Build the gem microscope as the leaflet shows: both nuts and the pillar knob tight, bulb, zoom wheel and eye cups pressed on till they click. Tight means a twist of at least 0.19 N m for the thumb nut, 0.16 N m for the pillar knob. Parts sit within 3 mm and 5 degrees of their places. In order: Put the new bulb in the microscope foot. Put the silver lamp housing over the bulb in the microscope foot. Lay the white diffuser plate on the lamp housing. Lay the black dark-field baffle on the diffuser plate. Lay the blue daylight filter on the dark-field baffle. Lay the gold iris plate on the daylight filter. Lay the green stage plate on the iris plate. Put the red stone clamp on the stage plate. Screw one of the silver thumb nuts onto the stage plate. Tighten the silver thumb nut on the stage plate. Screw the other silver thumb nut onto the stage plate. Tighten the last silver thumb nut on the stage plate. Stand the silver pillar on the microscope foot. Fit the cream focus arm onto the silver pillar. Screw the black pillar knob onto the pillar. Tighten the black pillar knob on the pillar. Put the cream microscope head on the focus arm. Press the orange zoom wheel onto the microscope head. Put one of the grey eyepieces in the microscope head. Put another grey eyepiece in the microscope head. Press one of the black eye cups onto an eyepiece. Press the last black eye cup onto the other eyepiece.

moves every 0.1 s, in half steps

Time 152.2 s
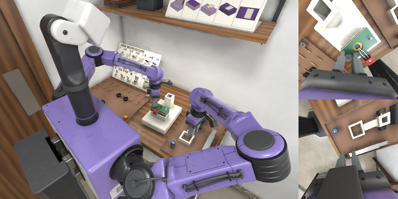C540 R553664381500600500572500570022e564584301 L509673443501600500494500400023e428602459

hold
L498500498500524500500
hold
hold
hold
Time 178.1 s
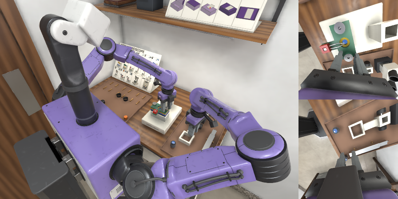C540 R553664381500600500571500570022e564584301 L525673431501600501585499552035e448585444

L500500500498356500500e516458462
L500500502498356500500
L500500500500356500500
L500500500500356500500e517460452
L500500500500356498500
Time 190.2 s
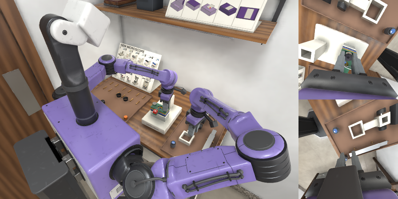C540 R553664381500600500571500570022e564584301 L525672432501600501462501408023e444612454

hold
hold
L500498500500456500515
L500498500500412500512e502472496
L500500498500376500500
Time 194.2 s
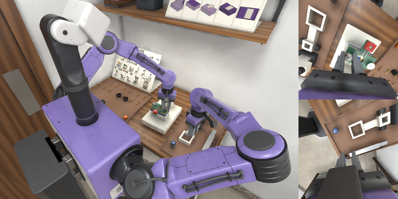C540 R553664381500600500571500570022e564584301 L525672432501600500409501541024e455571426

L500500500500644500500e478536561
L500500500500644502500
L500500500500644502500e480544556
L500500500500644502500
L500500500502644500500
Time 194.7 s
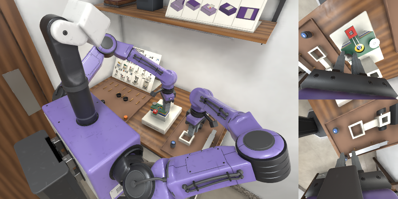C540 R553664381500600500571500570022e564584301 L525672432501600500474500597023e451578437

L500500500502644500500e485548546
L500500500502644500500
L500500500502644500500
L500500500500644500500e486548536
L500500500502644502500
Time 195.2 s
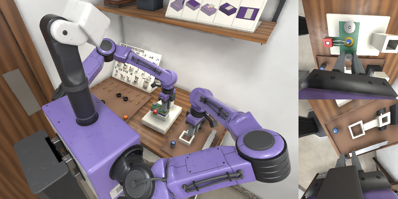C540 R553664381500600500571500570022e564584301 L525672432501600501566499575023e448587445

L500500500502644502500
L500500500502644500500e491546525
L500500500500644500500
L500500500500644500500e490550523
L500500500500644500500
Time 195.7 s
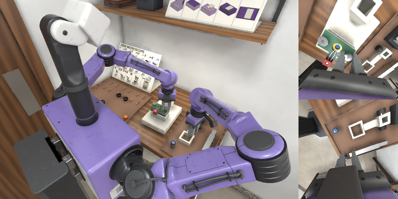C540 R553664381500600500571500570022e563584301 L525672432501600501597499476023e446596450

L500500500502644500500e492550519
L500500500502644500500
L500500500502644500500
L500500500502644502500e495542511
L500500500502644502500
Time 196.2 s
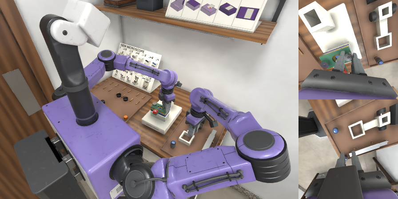C540 R553664381500600500571500570022e564584301 L525672432501600501534500406023e445605453

L500500500502644502500e495544509
L500500500502638500500
L500500500502602500500
hold
hold
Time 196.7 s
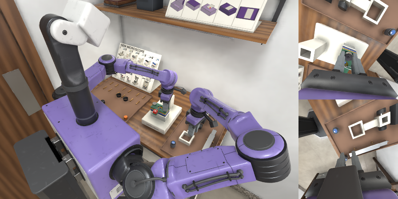C540 R553664381500600500571500570022e564584301 L525672432501600500463501407023e444611454

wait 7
L500502500
hold
hold
L500502500500458500515e498494500
L500502500500412500512
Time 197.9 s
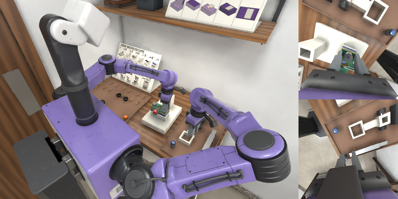C540 R553664381500600500571500570022e564584301 L525673432501600501470501405038e444612454

L500500500500376500500
L500500500500362500500e501464494
L500498500500358498500
L498498500500356498500
L498498500498356498500e503458490
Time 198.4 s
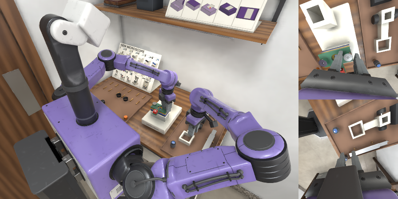C540 R553664381500600500571500570022e564584301 L525673432501600501559500420035e445604453

L498500500498356498500
L500500500498356500500
L500500500498356500500e508458483
L500498500498356500500
L500498500500356500500e508458479
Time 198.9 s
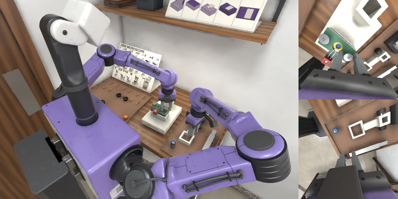C540 R553664381500600500572500570022e564584301 L525673431501600500600499505035e446596450

L500498500500356500500
L500500500500354500500e509456475
L500500500500354498500
L500500500498356498500
L500500500498356498500e510456467
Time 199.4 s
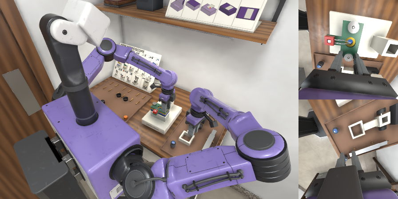C540 R553664381500600500571500570022e564584301 L525673431501600501550499586035e448586445

L500498502498356500500
L500498502498356500500e514458460
L500498500498356500500
L500498500500356500500e515460456
L498500500500356500500
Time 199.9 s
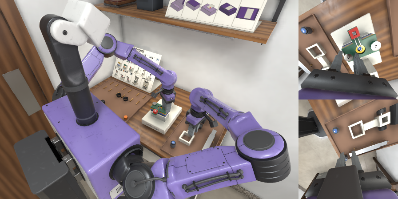C540 R553664381500600500571500570022e564584301 L525673431501600500455500590035e451578437

L498500500500356498500
L500500502500356498500
L500498502500356498500e518468444
L500498500498356498500
L500498500498356498500
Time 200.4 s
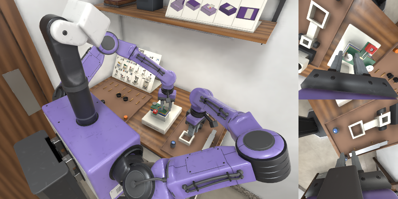C540 R553664381500600500571500570022e563584301 L525673431501600500401501512035e455571426

L500500500498356498500
L500500502500356500500e524482439
L500500502500370500500
L500498500500444500500
L500500500500528500482
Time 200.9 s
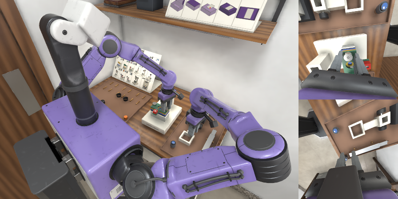C540 R553664381500600500571500570022e564584301 L525673431501600501420501439035e459567415

L500500500500596500500
L498500500500630500500e478518559
L498500500500642500500
L498500500502644500500
L500500500502644500492e477530565
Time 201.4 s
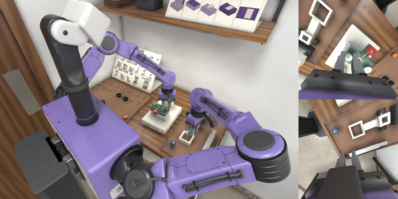C540 R553664381500600500571500570022e564584301 L525673432501600500401501512024e456570424

L500500500502644500500
L500500500500644502500
L500500500500644502500e480540556
L500500500500644502504
L500500500502644502500
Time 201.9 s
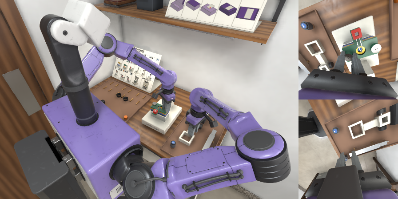C540 R553664381500600500571500570022e564584301 L525673432501600500464500593023e451577436

L500500500502644500500e483546548
L500500500502644500500
L500500500500644500500
L500500500500644502500e486548538
L500500500502644502500
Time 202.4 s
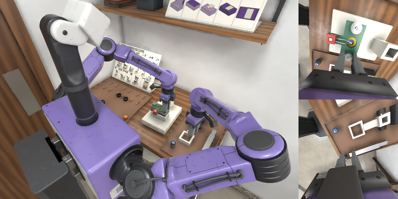C540 R553664381500600500571500570022e564584301 L525673432501600501559499581023e448586444

L500500500502644500500
L500500500500644500500e489550529
L500500500500644500500
L500500500502644500500
L500500500502644500500e492548521
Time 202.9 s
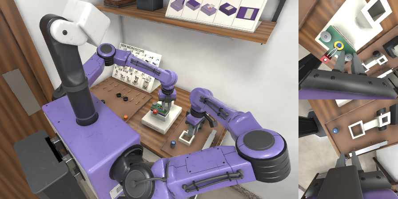C540 R553664381500600500571500570022e564584301 L525673432501600501600499496023e446595450

L500500500502644500500
L500500500502644500500
L500498500502644500500e494546515
L500498500502646502500
L500498500502644502500
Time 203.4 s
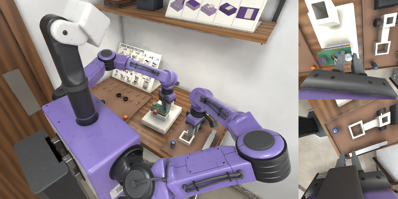C540 R553664381500600500571500570022e564584301 L525673432501600501551500414023e445604453

L500498500502644502500e497542508
L500498500502644500500
L500498500500638500500
L500498500500602500500
L500498500500560500500
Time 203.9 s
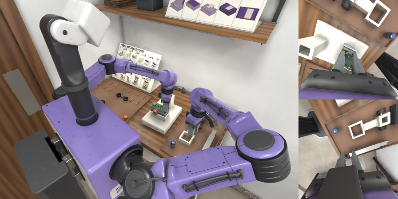C540 R553664381500600500571500570022e564584301 L525673432501600501471501404023e444611454

hold
hold
hold
hold
L500498500500456500515e498496500
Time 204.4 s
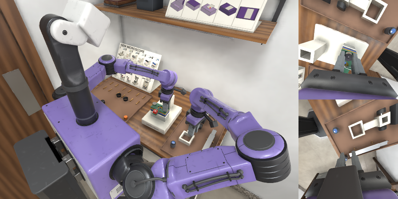C540 R553664381500600500571500570022e564584301 L525673432501600500461501408023e444612454

L500498500500410500511
L500500498500374500500
L498502498500360500500e501462494
L500500500500354498500
L498500500498352498500
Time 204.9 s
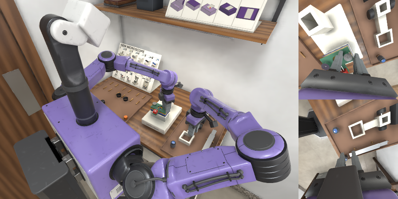C540 R553664381500600500571500570022e564584301 L525673432501600501544501410034e445606453

L500500500498352498500e503460490
L498500500498352500500
L500500500498352500500
L500498500498352500500e508454481
L500498500500352500500
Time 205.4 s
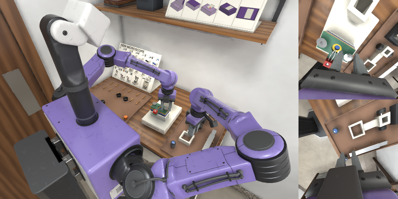C540 R553664381500600500571500570022e563584301 L525673432501600501600499490034e446597451

L500498500500352500500e508456479
L500500500500352500500
L498500502498366498500
L500500502500440500500e501484492
L500498500500528500483
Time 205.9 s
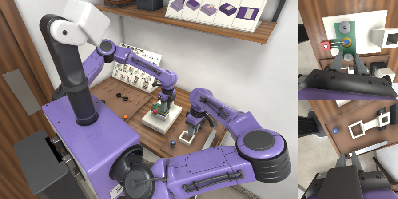C540 R553664381500600500571500570022e564584301 L525673432501600501577499564034e447589446

L500500500500598500500
L498500500500634500500e490542523
L498500502502644500500
L500500500502648500500e490550523
L500500500502650500493
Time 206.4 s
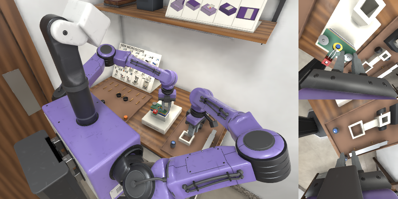C540 R553664381500600500571500570022e564584301 L525673432501600501598499481025e446596450

L500500500502650500500e494552519
L500500500502650500500
L500500500502650500500
L500500500502650500500e497544510
L500500500500650500500
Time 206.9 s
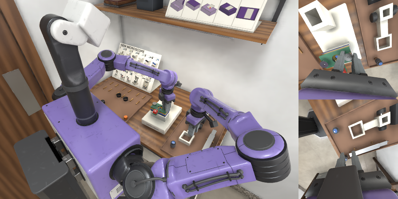C540 R553664381500600500571500570022e564584301 L525673432501600501536501407025e445605453

L500500500500650502500e497550508
L500500500500642502500
L500502500502604500500
L500502500502560500500
hold
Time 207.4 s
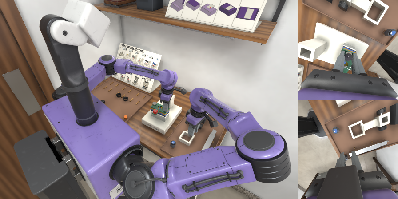C540 R553664381500600500571500570022e563584301 L525673432501600501463501407025e444612454

L500502500500510500500
L500502500500504500490
hold
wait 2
L500502500500516500500
L500502500500530500500
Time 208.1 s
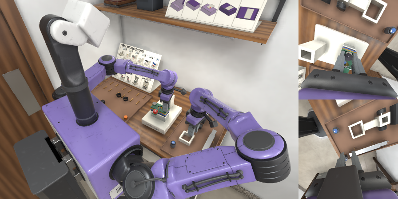C540 R553664381500600500571500570022e563584301 L525673432502600501459501409025e444612454

L500502500500530500500
hold
hold
hold
hold
R511496507500484504520 L500500500500502500515
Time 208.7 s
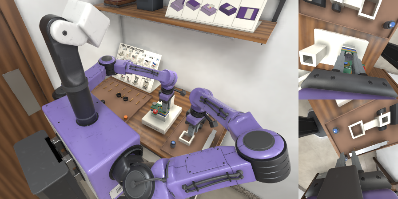C540 R553664381500600500571500570022e563584301 L525673432502600501449501414025e444613455

R523496512499466508500 L500500500500502500509
R538508520498442514500 L500492500
R547522523498426518500 L496478500
R553536526498416522500 L481456506500502500500e481484508
R557540526498412522500e521564542 L459438512500504500500
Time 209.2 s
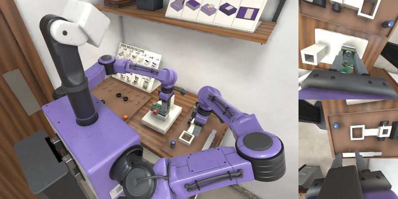C540 R560666384491600497541507591042e566590305 L525670432502600501448501414034e443612455

R557542526500410522500 L426430524500508500500
R557542526500410522500 L399432531500510502500
R557542526500410522500 L379436537500512502500
R557542526498410522500 L370440540498514502500
R559544524498410522500 L368440541498514502500
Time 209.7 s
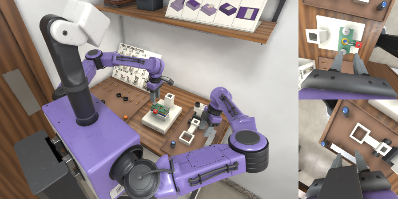C540 R571674389481597488486510599042e568602317 L509658437502600501444502417034e425606460

R561544524498410522500e487566582 L368440541498514502500e368492506
R561544524500412522500 L368440541500514502500
R559544522500414520500 L368440541500514504500
R548542517500428516500 L368440541500514504500
R533538510499444512500 L369442538498514504500
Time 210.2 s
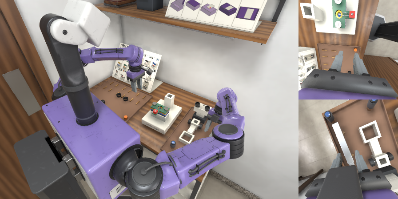C540 R583683394477593472428503569042e563615334 L480645445502600501435502424034e398605459

R519530504501464506500 L373444538498514502500
R510522501 L381448535498514502500
R506512499500492500500 L401462529
L426480522500508504500
L455498513
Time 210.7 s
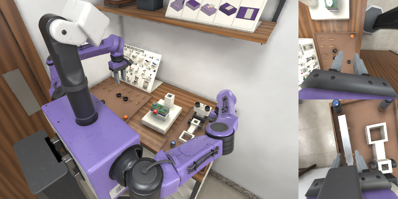C540 R586688395479593469418500557042e561619339 L458636452502600500429501429034e378608452

L477506509
R500502500 L490508503
hold
hold
hold
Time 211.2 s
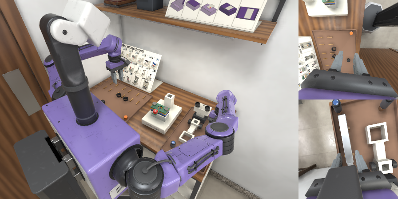C540 R586688395479593469418501557042e561619339 L455637453500600500428500430034e376609451

hold
hold
R495512492
R490524483
R487538477
R487546477
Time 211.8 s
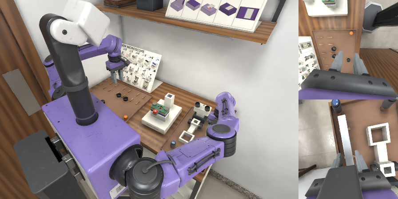C540 R585691393479593469418501557042e562620336 L455637453500600500428500430034e376609451

R490544481
R491536487
R493524491
R495516494
hold
